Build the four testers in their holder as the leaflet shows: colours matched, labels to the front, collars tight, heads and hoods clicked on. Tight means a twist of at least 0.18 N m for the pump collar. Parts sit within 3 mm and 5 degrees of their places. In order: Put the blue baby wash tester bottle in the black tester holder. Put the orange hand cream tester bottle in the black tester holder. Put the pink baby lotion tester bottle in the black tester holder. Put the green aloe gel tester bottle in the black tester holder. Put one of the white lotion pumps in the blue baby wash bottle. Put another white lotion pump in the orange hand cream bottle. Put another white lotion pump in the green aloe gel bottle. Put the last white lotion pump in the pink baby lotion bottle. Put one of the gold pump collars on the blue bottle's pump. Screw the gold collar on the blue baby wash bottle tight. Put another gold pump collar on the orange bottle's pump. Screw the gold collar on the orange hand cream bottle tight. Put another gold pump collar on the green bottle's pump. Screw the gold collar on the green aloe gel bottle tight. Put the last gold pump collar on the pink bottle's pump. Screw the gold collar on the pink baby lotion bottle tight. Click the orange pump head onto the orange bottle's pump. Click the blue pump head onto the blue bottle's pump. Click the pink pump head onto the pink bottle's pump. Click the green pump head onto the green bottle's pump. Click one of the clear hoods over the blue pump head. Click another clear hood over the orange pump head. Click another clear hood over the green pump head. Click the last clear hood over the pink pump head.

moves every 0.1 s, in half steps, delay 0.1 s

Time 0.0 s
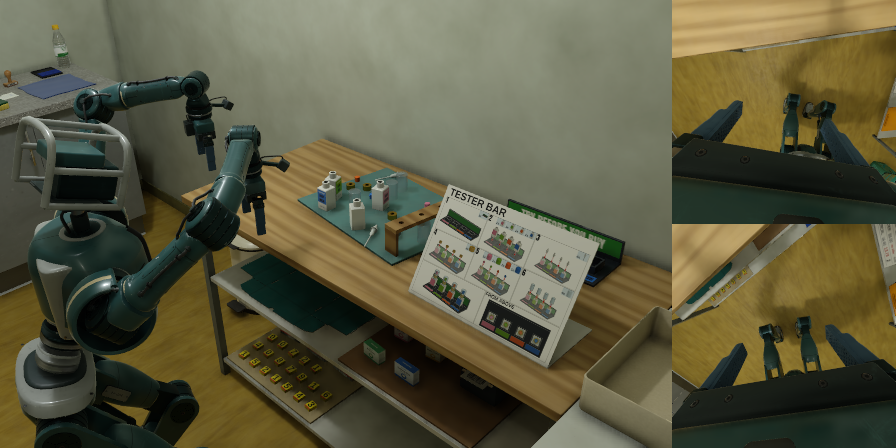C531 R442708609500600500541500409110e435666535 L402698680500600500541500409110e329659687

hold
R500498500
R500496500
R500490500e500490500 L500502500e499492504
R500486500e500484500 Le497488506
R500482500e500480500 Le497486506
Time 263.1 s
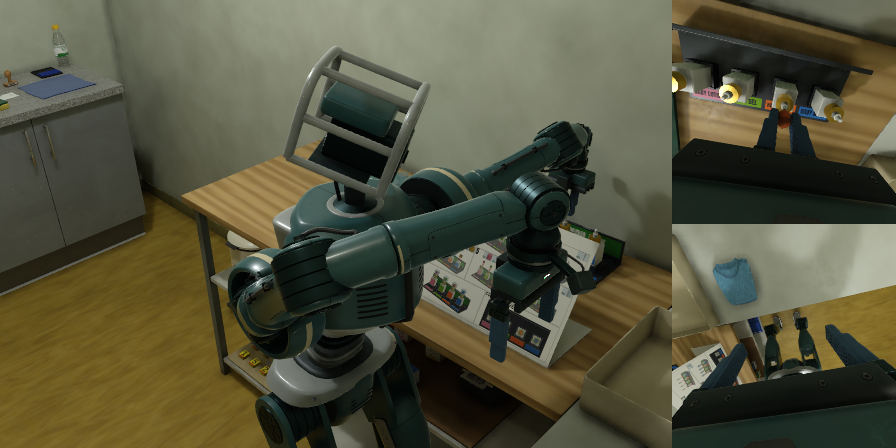C531 R563661441500600500429500430110e491620421 L645734657499600501569502428017e614655592

L500500500
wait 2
L500506502500498500500
L500514502500496500500
L499520502
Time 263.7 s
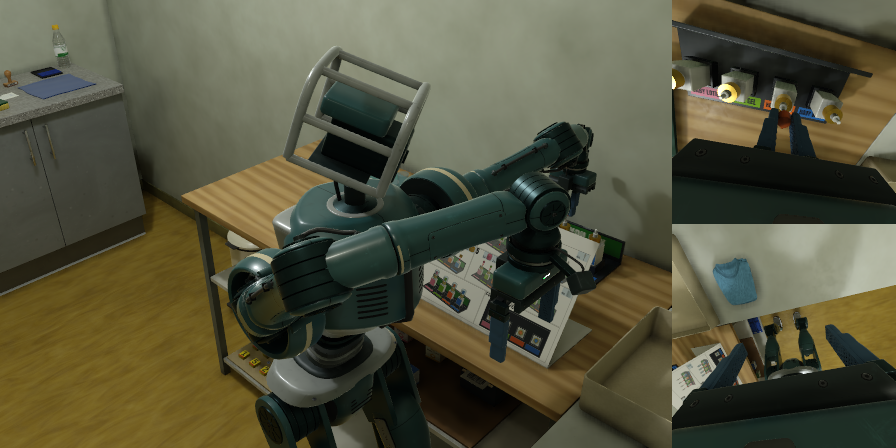C531 R563661441500600500429500430110e491620421 L646735657499600501570502428017e614656593

L500518500
L500518500
L500516500
L500518500
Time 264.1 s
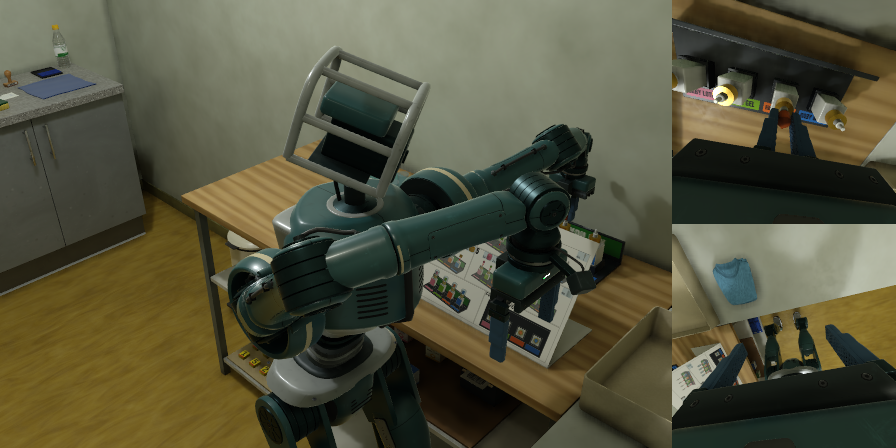C531 R563661441500600500429500430110e491620421 L646738657499600501571502429017e614658594

L500522500
L500522500
L500520500
hold
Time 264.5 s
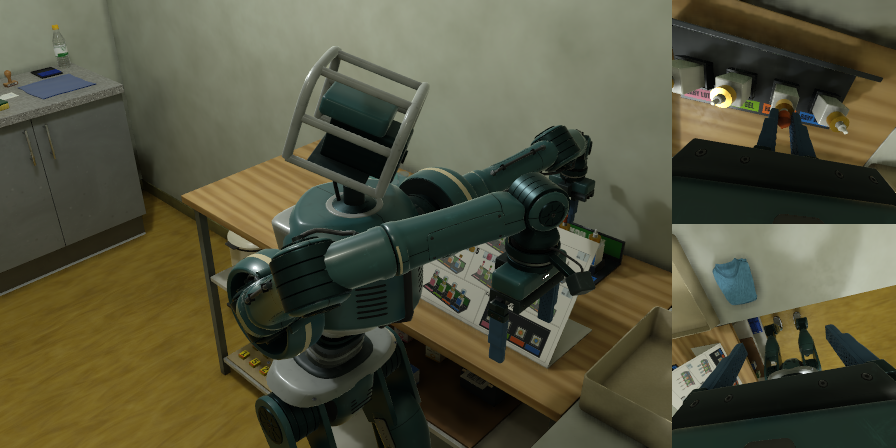C531 R562661441500600500429500430110e491620421 L646740658499600502570502429017e614659594

hold
L500508500
L500502500
L500496500
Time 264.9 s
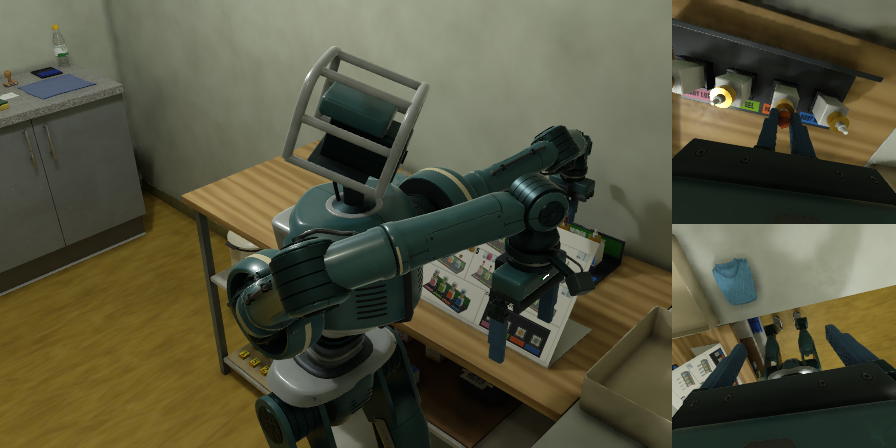C531 R562662441500600500429500430110e491620421 L646740657499600502571502429017e614658594

L500492500
L500492500
hold
hold
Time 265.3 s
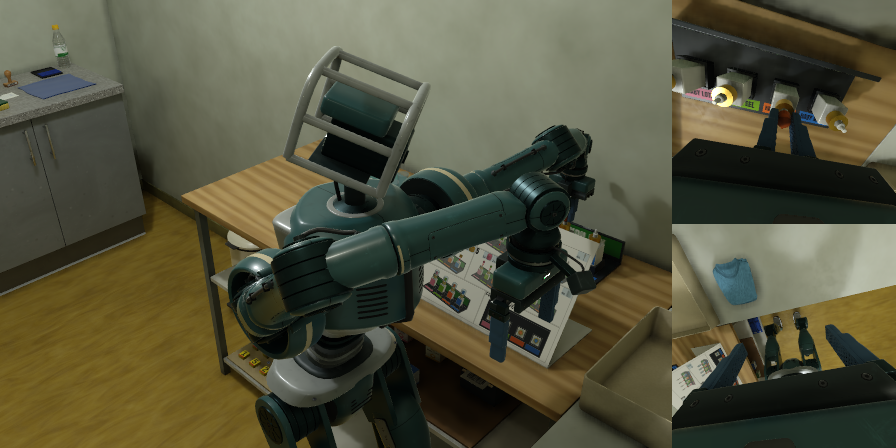C531 R563661441500600500429500430110e491620421 L646739658499600501571502429017e614658594

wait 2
L500504500
L500508500500500500511
L500506500
hold
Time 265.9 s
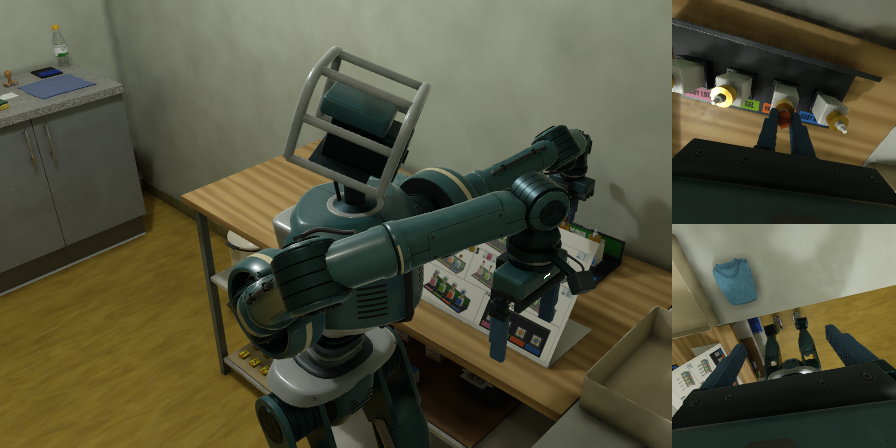C531 R563661441500600500429500430110e491620421 L646739657499600501571502429017e614658594

L500500500
hold
hold
L500480500
L496462499500504500504
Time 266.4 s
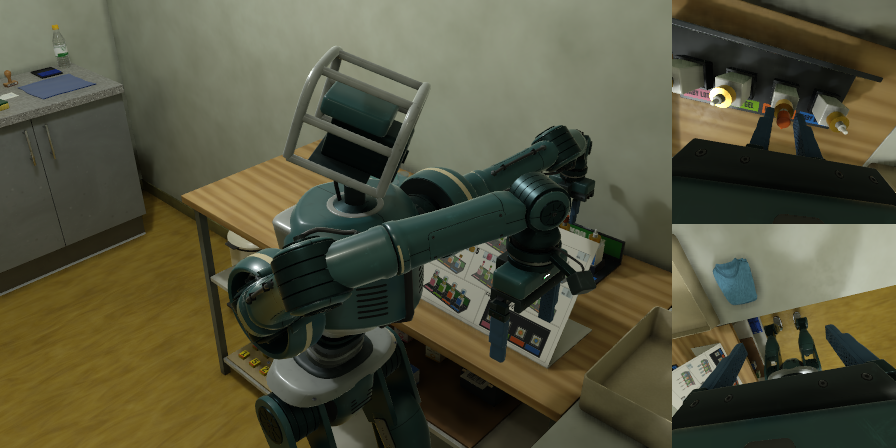C531 R563661441500600500429500430110e491620421 L646740657498600501571502429028e614658594

L479458497500520500500
L461464499500534500500
L454476499500536500500
L456488498500532500500
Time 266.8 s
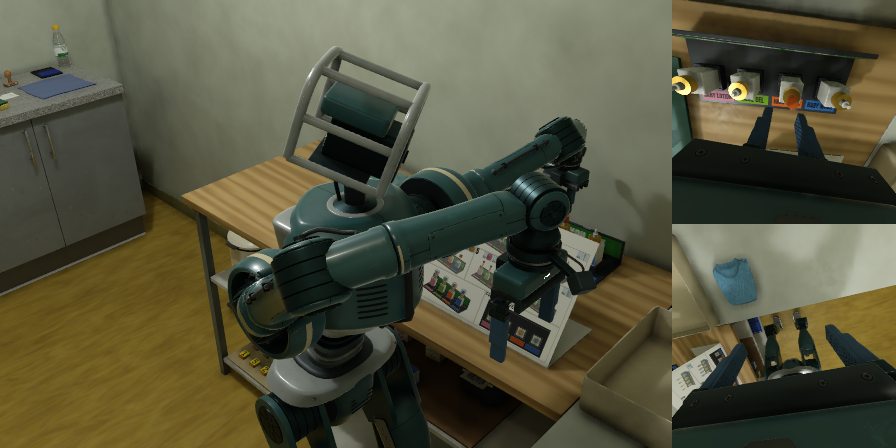C531 R563661441500600500429500430110e491620421 L640731657499600501557502418032e614652591

L473494498500520500500
hold
L498500500
hold
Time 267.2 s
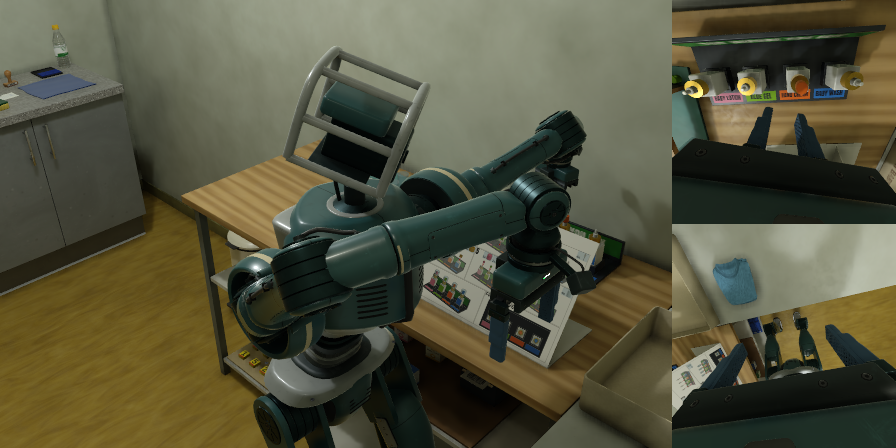C531 R563661441500600500429500430110e491620421 L635730657499600502547502412032e614648589

B499500501
B491501504
B478502512
B463502520
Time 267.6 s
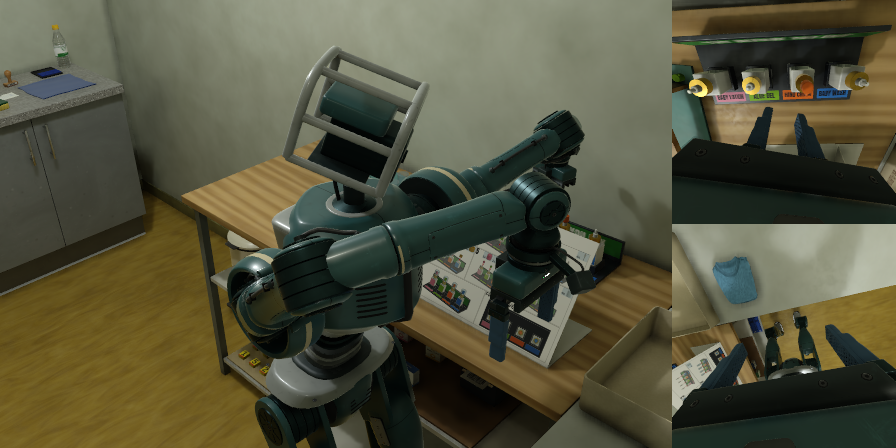C531 R562662443500600500429500429110e491620422 L633730660499600502548502412032e613648591

B451502526
B444503529
B443503530
B448503528
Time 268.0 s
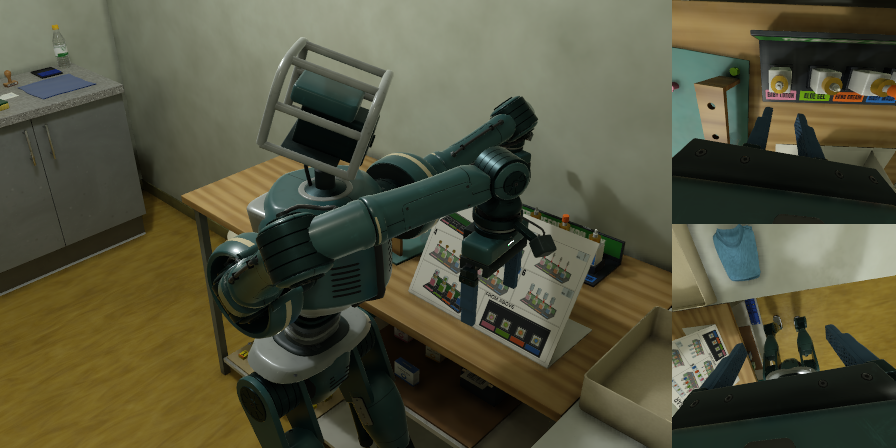C531 R555661462500600500434500425110e485620436 L610730683499600502554502416032e594648613

L502500498 B457503524
B469502518
B484501509
B492501504
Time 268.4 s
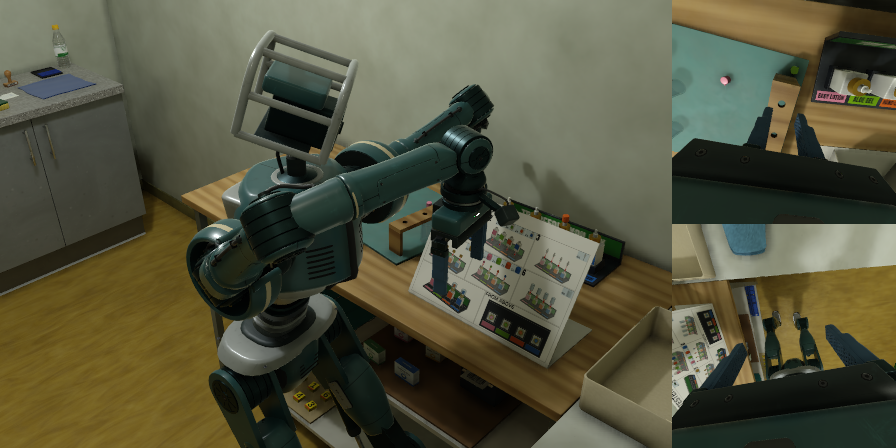C531 R545661482501600500440500420110e478620450 L583730707499600501560501420032e574648635

B486503508
B471506516
B457509524
B447511529
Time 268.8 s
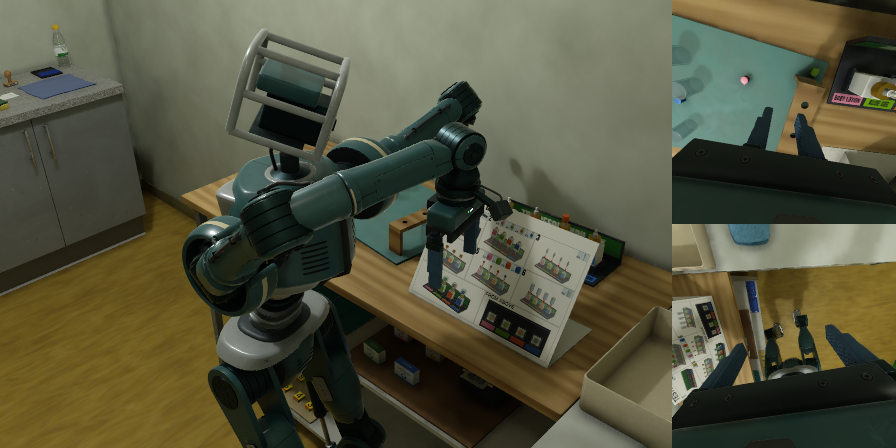C531 R543662490500600500443500418110e476620456 L573730716498600502563502422032e567648643

B443512531
B445512530
B452510527
B461508522
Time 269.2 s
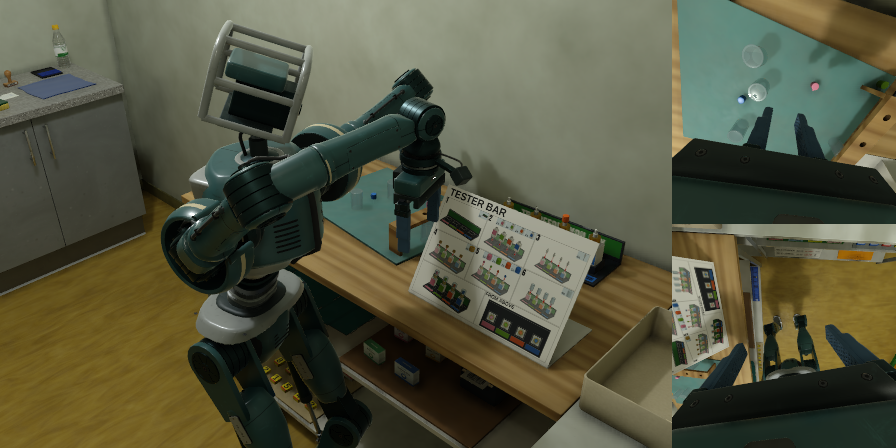C531 R532661513500600500450500413110e469620475 L544730741499600501569502428032e542648669

B475505514
B490502505
hold
hold
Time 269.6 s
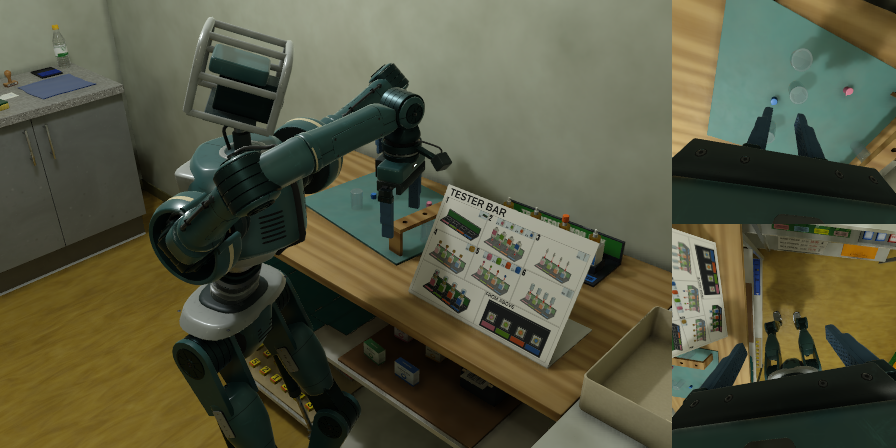C531 R526661525501600500454500411110e464620484 L527730753499600501572501431032e528648682

hold
hold
hold
hold
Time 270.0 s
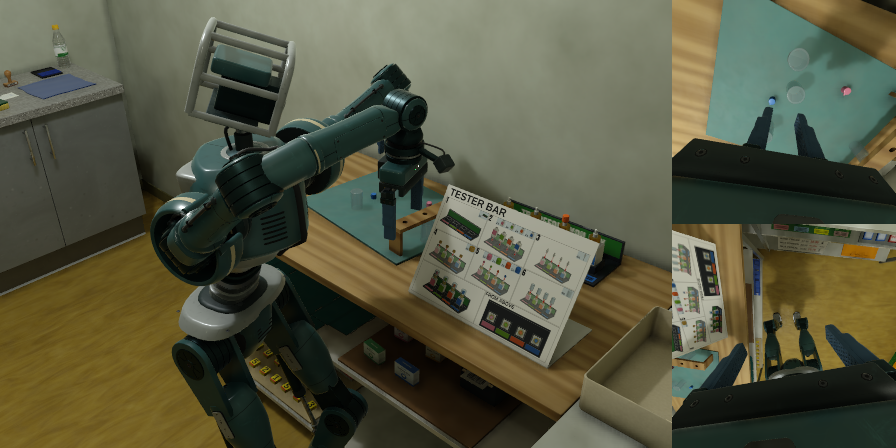C531 R526661525500600500454500411110e464620483 L528730752499600501572502431032e529648681

L486514495500504500500
L471534492500510500500
L461560489500520500500
L461578489500528500500
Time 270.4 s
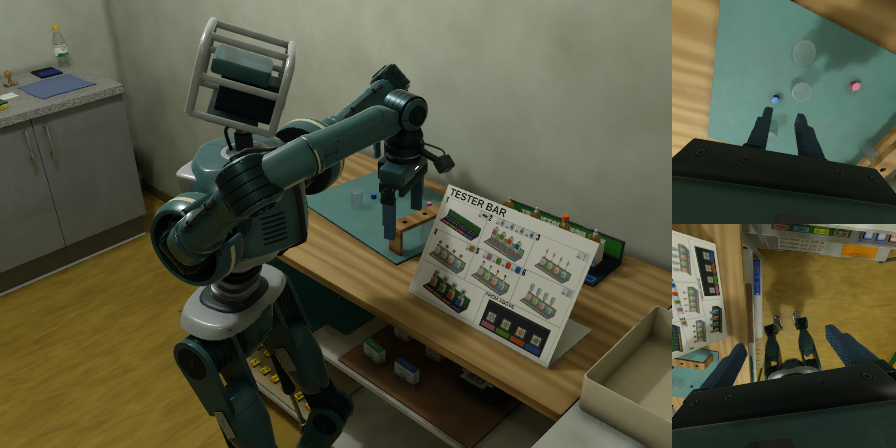C531 R526661525500600500454500411110e464620483 L524735751499600501568502427032e529648682

L469584491500528500500
L480578494500526500500
L490562497500518500500
L498546500500512500500
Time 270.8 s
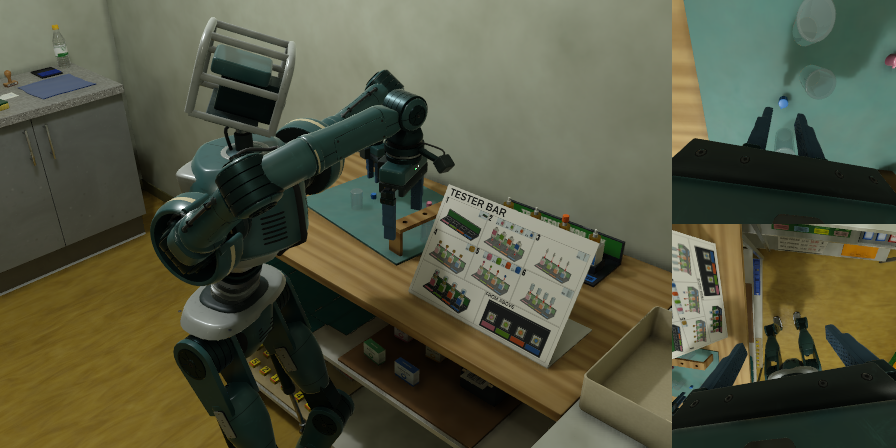C531 R526661525500600500454500411110e464620483 L518752750499600501552501415032e525654687

L500524500
hold
L500500500
hold
hold
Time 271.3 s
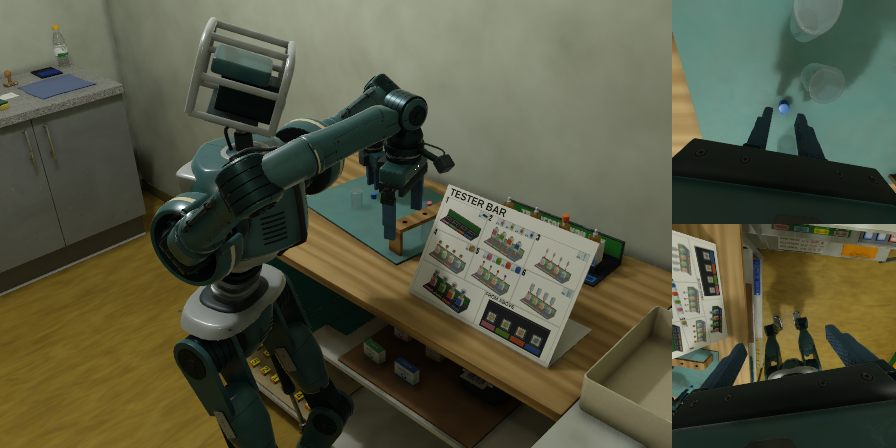C531 R526661525500600500454500411110e464620483 L518757750499600501549501413032e524657689

L500522500502506500500
L500540500502510500500
L500542500500508500500
L500534500
